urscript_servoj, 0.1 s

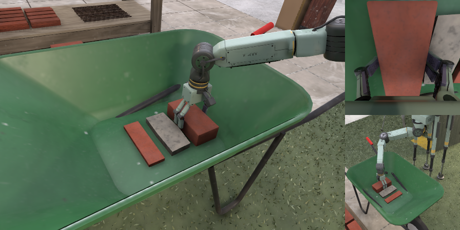R joints 43 79 -109 89 -101 72 -130, 752 21 369, 0 0 -100, 1 100 0, 101. Torso joints 393. Camera 267 472 936, 61 -46 -65, -53 -84 9
servoj([0.7500, 1.3875, -1.8942, 1.5573, -1.7584, 1.2509, -2.2679])
rq_move(39)
set_torso([0.393])

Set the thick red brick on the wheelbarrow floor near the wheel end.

servoj([0.7499, 1.3876, -1.8944, 1.5571, -1.7582, 1.2508, -2.2688])
rq_move(117)
